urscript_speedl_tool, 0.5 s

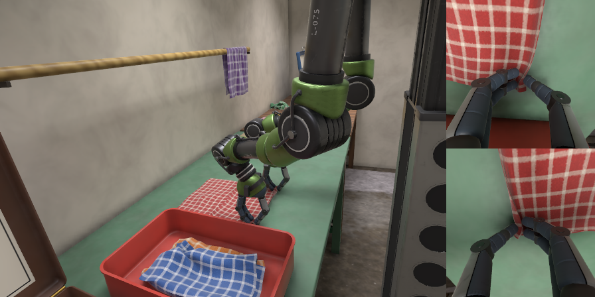R 153 503 940, -2 100 1, -88 -2 47, 6, tips 0 -12 146, 12 11 147, -12 11 146. L 46 502 739, -1 100 0, 89 1 -46, 7, tips 0 13 146, 12 -11 147, -12 -12 147. Base. Camera 521, -3 33 94, 100 10 0

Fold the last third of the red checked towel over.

speedl(in_tool([0.000, 0.009, 0.000, 0.00, 0.00, 0.00]), a=5) # right
rq_move(255) # right
set_thumb([0.000, -0.003, -0.001]) # right
set_index([0.000, -0.014, -0.001]) # right
set_middle([0.000, -0.011, 0.001]) # right
speedl(in_tool([-0.001, -0.007, 0.001, 0.00, 0.00, 0.00]), a=5) # left
rq_move(255) # left
set_thumb([0.000, 0.006, -0.001]) # left
set_index([0.000, 0.015, 0.000]) # left
set_middle([0.000, 0.014, -0.001]) # left
set_base([0.000, 0.000, 0.000])
